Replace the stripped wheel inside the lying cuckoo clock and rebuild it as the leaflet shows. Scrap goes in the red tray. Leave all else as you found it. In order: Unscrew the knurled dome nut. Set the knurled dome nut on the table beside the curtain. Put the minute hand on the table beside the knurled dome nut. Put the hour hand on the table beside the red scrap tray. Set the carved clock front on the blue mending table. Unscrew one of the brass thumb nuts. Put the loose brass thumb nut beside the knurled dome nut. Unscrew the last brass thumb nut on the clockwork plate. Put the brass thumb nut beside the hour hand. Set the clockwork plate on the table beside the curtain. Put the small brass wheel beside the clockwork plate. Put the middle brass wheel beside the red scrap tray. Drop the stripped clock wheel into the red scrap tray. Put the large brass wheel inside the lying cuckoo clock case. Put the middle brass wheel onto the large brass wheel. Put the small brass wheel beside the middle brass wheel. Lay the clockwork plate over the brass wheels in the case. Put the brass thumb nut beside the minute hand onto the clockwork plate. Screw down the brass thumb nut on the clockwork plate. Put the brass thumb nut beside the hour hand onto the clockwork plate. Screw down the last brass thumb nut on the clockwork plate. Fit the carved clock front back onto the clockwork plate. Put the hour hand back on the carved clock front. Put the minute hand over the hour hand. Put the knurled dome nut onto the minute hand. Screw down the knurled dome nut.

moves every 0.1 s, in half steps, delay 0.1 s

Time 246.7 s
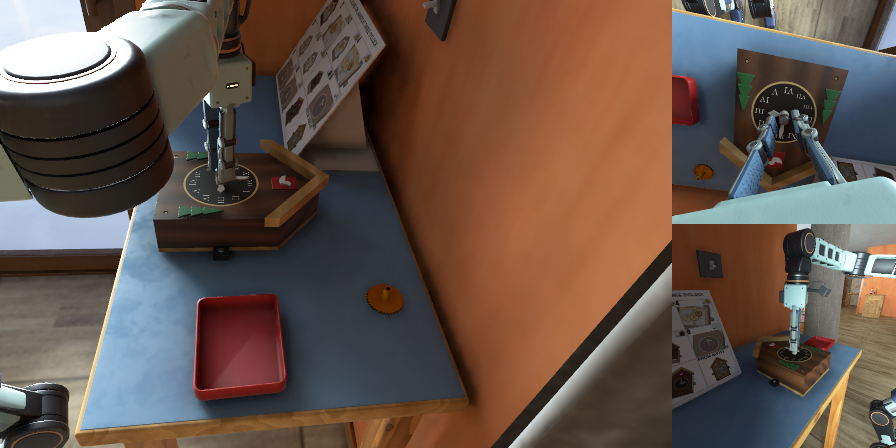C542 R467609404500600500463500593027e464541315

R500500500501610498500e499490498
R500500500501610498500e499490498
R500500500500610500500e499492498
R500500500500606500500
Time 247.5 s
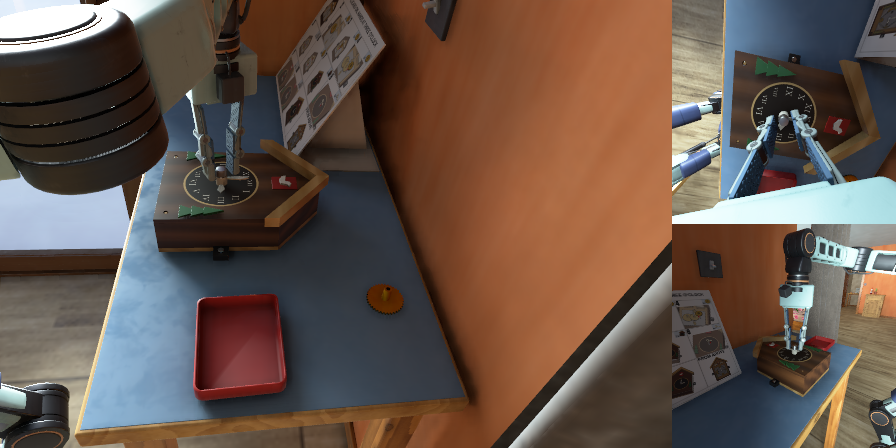C542 R467609404500600500584500554021e463537316

R502498501500424500500
R502498501502402501500e502514499
R502498501502392501500
R502498501500390500500e502514501
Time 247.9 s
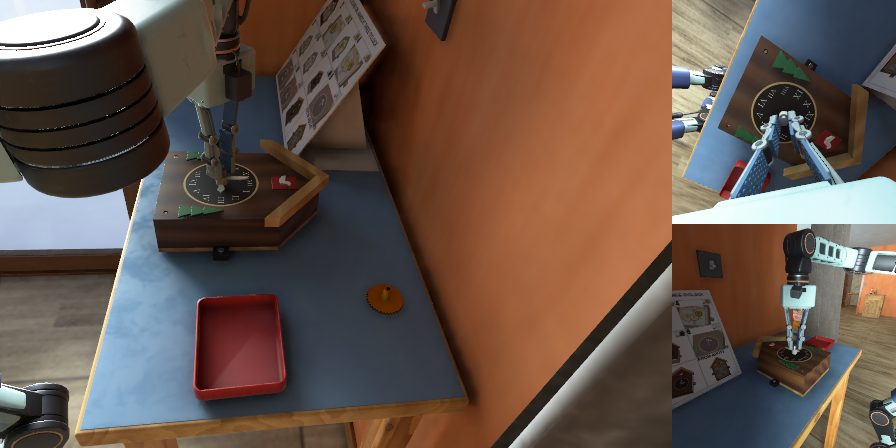C542 R467609404500600500539500592016e464540315

R500498500500388500500
R500498500500390500500e501510502
R500498500500390500500
R500498500500390500500e501510504
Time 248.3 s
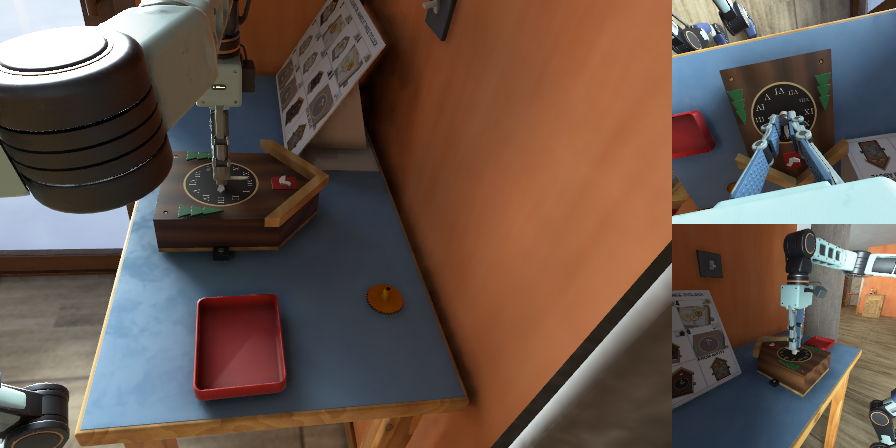C542 R467609404500600500457500590015e464542315

R500498500500390500500
R502498501500392500500e501510504
R502498501500392500500
R502498501500390500500e501510504
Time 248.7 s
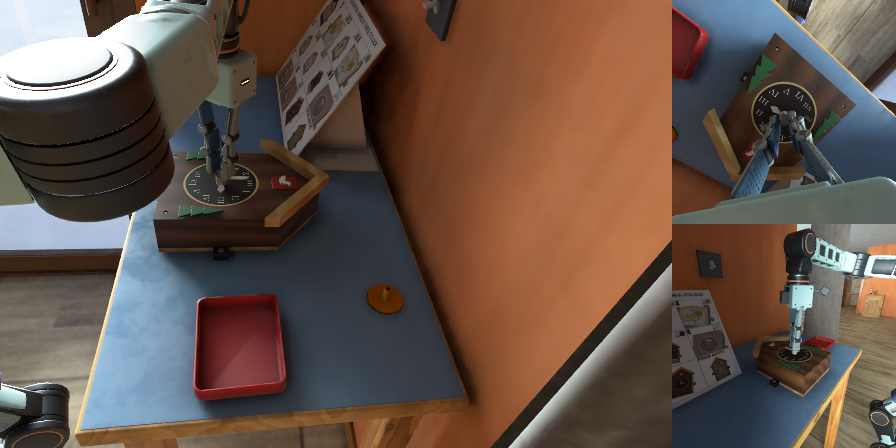C542 R467609404500600500408500539015e464543315

R502498501500388500500
R502498501500390500500e500504500
R502498501500392500500e501508504
R502498501500390500500
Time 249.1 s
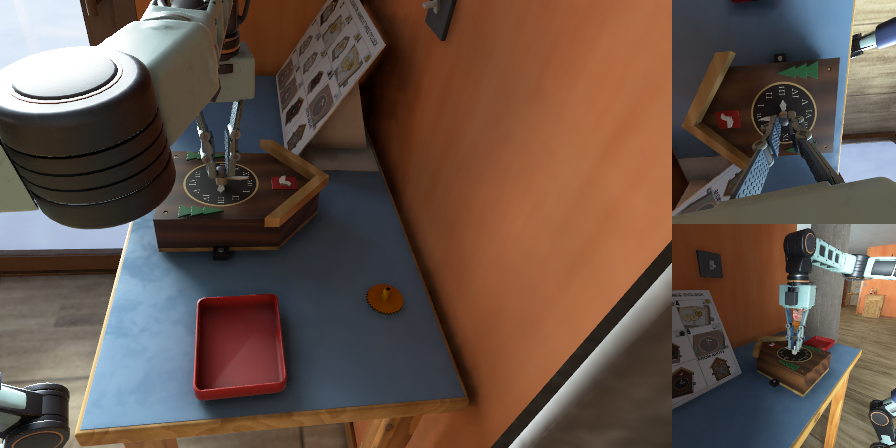C542 R467609404500600500414500449015e465546316

R502498501500390500500e501508498
R502498501500390500500
R502498501500390500500e500504500
R502498501500390500500e500504500
